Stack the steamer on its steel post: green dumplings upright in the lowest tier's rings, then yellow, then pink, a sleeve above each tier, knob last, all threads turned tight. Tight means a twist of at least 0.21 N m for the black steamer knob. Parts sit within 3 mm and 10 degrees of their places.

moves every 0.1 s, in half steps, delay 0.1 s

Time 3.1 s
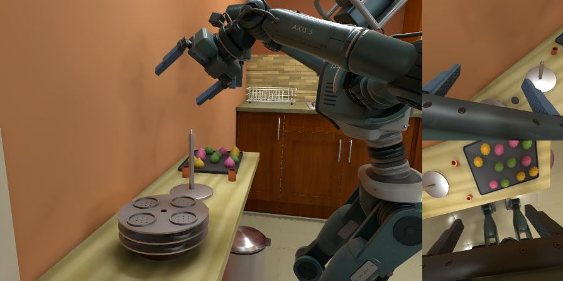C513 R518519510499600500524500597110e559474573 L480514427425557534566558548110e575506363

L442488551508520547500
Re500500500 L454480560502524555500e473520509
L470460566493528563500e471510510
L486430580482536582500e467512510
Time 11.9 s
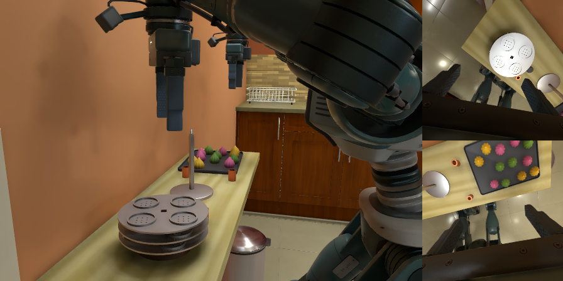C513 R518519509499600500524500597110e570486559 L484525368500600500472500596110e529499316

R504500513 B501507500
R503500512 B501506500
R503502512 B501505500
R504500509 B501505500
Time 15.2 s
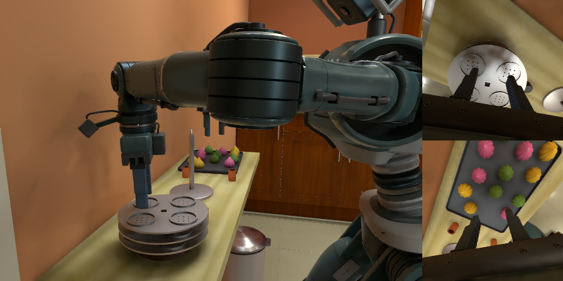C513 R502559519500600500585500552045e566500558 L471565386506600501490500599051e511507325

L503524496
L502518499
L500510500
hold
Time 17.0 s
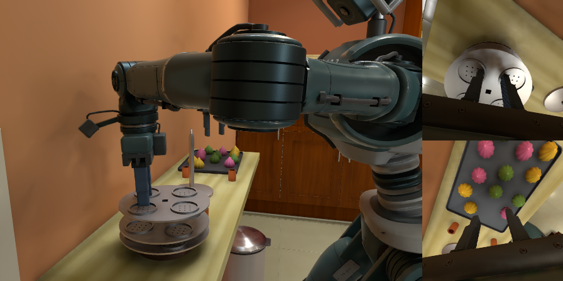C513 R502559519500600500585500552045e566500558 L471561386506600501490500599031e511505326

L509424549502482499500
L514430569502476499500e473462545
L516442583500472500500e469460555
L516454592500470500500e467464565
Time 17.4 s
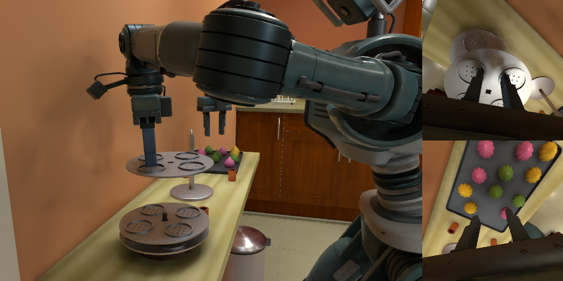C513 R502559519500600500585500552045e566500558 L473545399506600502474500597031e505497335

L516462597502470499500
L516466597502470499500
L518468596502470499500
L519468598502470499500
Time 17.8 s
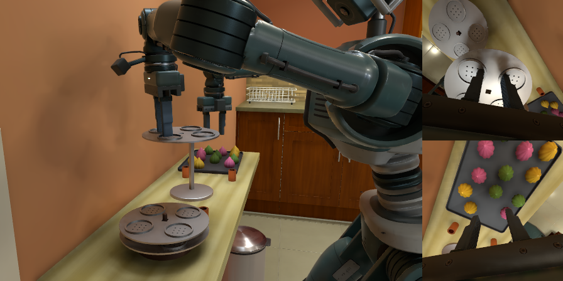C513 R502559519500600500585500552045e566500558 L477537420505600503453500588031e499491351

L517472599502472499500
L516478597502476499500e490474585
L516494582500484500500e495482572
L511510564500492500500e496496555
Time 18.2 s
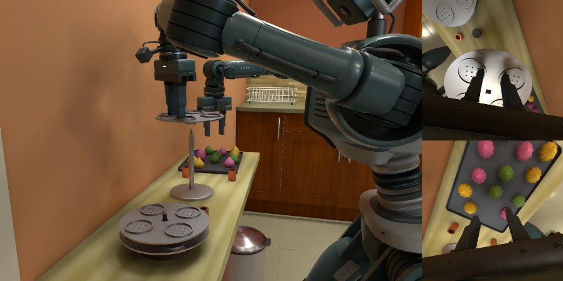C513 R502559519500600500585500552045e566500558 L480532439505600504437500578031e497487366

L506518535
L502518513
L501510502502500499500
L500502500
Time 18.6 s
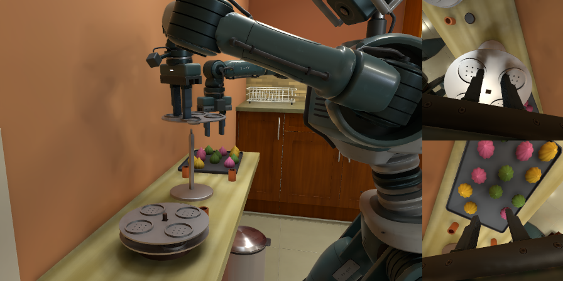C513 R502559519500600500585500552045e566500558 L481535448505600504434500575031e496487374

hold
hold
L495502498500498500500
L490508498499498503500
L492514497
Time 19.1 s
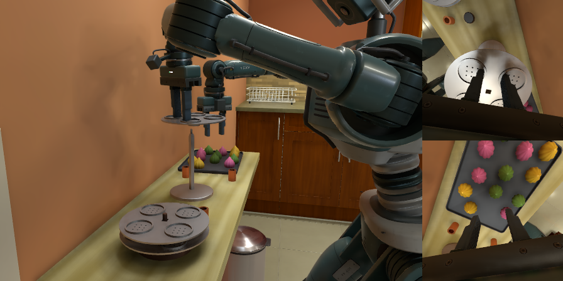C513 R502559519500600500585500552045e566500558 L481535448505600504434500575031e496488374

L497516499
L497518499
L500518500
L500520500
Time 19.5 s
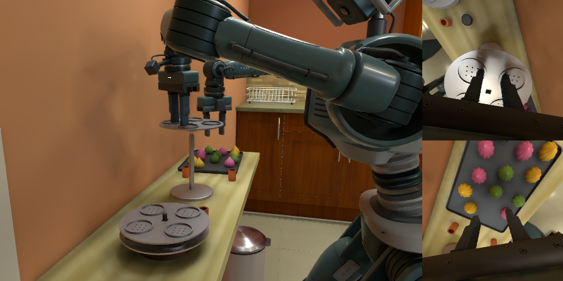C513 R502559519500600500585500552045e566500558 L480540448503600503434500575031e495490374

L500522500
L500532500
L500544500
L500554500
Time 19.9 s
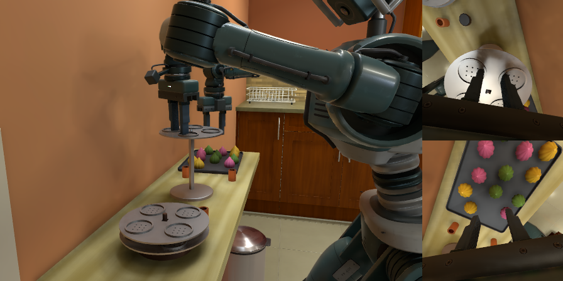C513 R502559519500600500585500552045e566500558 L480545448503600503434500575031e494492373

L500560500
L500560500500500500500
L500560500
L501562502
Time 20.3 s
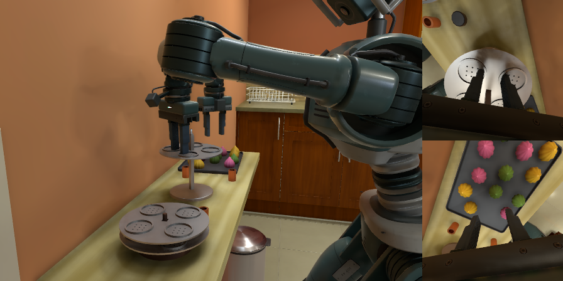C513 R502559519500600500585500552045e566500558 L480560448503600503434500575031e493500373

L501560502
L500556500e497522504
L500550500e498516505
L498536501e498516505
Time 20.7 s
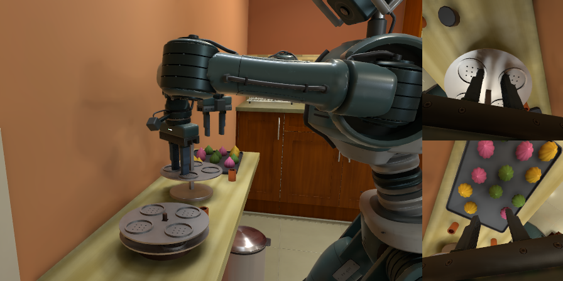C513 R502559519500600500585500552045e566500558 L480573448503600503434500575031e492505374

L500522500
L500512500
L500508500500500500510
L500504500500500500503
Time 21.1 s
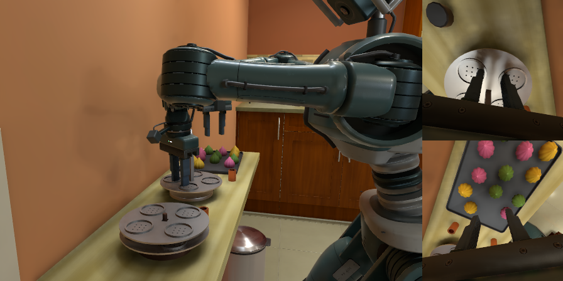C513 R502559519500600500585500552045e566499558 L480578448503600503434500575031e492507375

L500500500500500500508
L500498500
L500496500
L500496500
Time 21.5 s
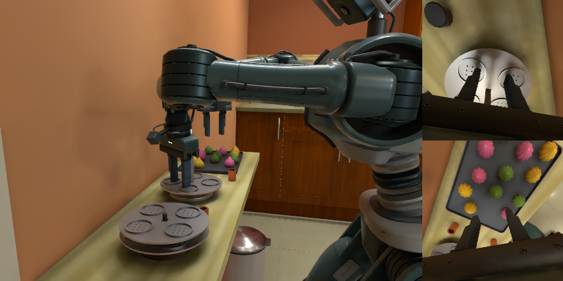C513 R502559519500600500585500552045e566499558 L480578448503600503434500575043e492507375

hold
hold
hold
R501490502500500500503 L500488500
R503482510 L500474496500500500503
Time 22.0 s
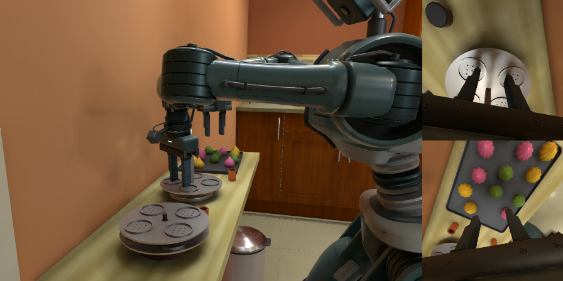C513 R502559519500600500585500552045e566499558 L480578448503600503434500575043e492507375

R505488533 L499458480
R509504554 L498446461
R510530566500500500503 L498450436
R511550568500498500503 L494462416498500501500
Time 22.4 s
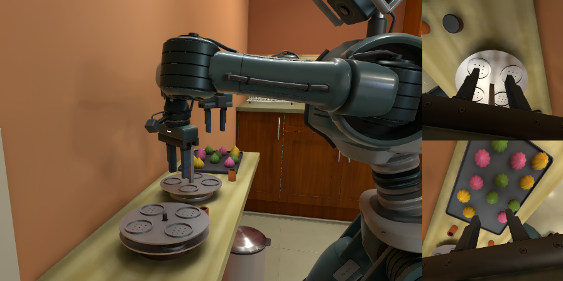C513 R503558526500600500585500552045e570500560 L479569443503600503434500575046e493503369

R509562554 L494472405
R504562531 L495480400498500501500
R503548514 L495484400498500501500e534490414
R500528504 L494486401496500502500
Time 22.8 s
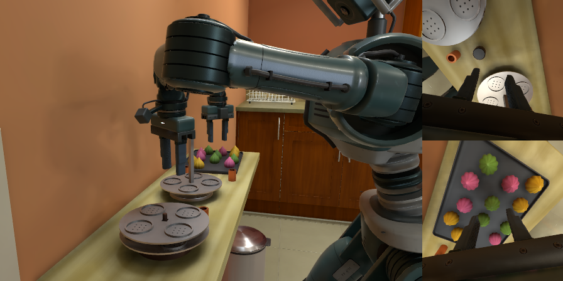C513 R505570538500600500585500553048e575506562 L478562423502600503434499575046e497500350

R501514502 L494486401
L494486401498500501500
L494486401498500501500
L494486401496500502500
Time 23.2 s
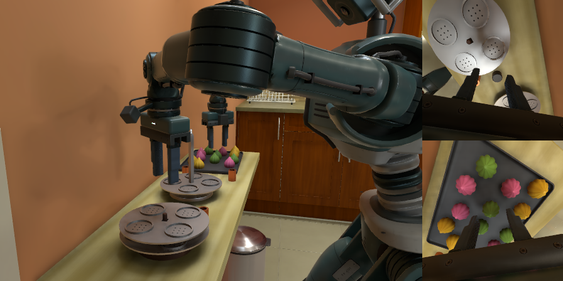C513 R505574538500600500585500553048e575507562 L477559401501600502434499575046e507500332

L494486401
L494486401
L496488411498500501500e553506454
L496488424
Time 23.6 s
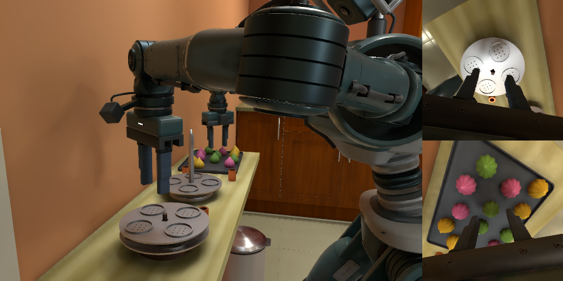C513 R505574538500600500585500553048e575507562 L476556379500600501434499575046e519503318

L495490445
L498496468
L499498485
hold
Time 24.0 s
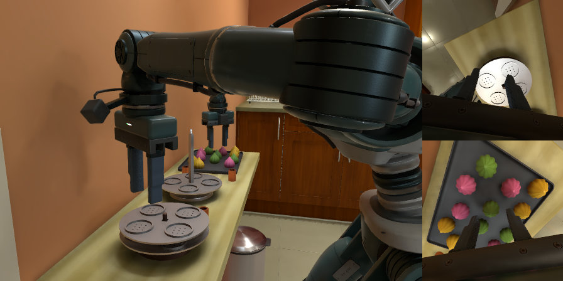C513 R505574538500600500585500553048e575507562 L476554366500600501434500575046e527504312

hold
hold
R496510497
R494522496e489498496
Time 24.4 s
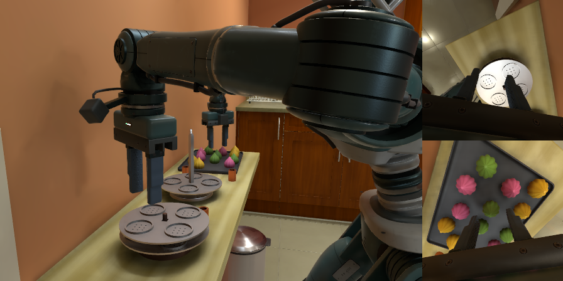C513 R504575538500600500585500553048e575507562 L476554366500600500434500575046e527504312

R496534500
R498540501
R502532499
R500516500
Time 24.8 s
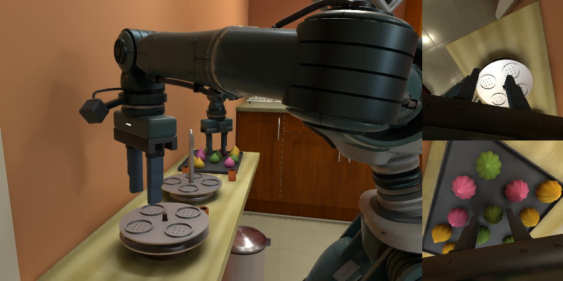C513 R504582538500600500585500553048e573508561 L476554366500600500434500575046e527504312

R500506500
hold
hold
R500500500500500500486
hold
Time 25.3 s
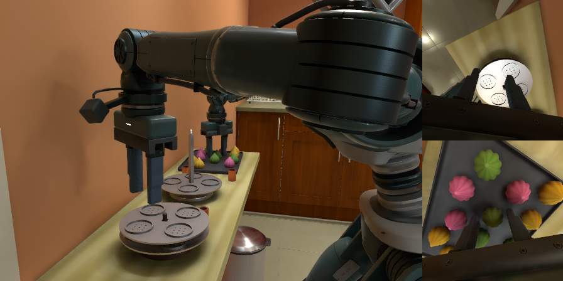C513 R504583538500600500585500553048e573509561 L476554366500600500434500575046e527504312

hold
hold
R500500500500500500495
hold
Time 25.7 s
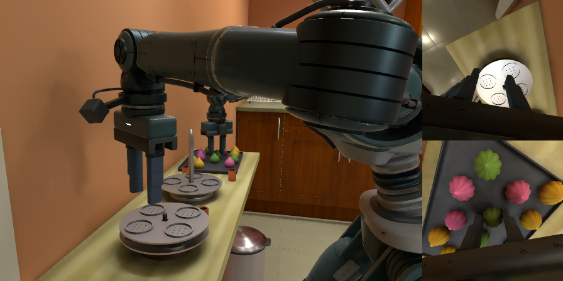C513 R504583538500600500585500553034e573509561 L476554366500600500434500575046e527504312

hold
hold
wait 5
R500488500
R499474498
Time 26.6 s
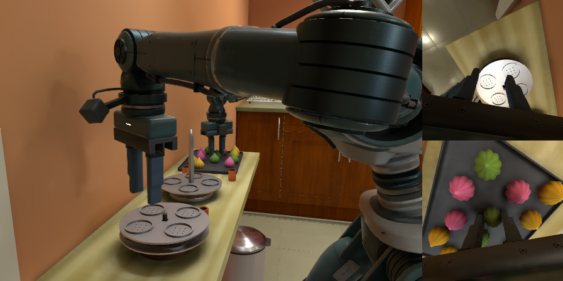C513 R504583538500600500585500553031e573509561 L476554366500600500434500575046e527504312

R497452488
R493436477500498500500
R482438451500494500500
R472448429500492500500
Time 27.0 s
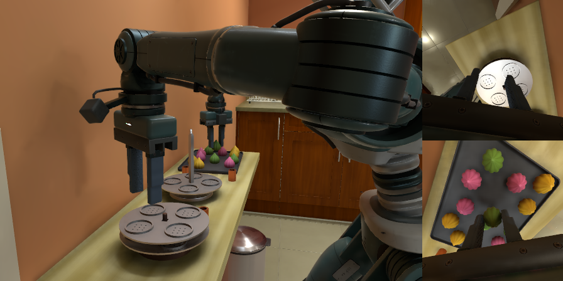C513 R503572534500600500584500554031e573506561 L476554366500600500434500575046e527504312

R468462416500490500500
R467474409500486500500e437476466
R466480408500484500500
R464482409500486500500
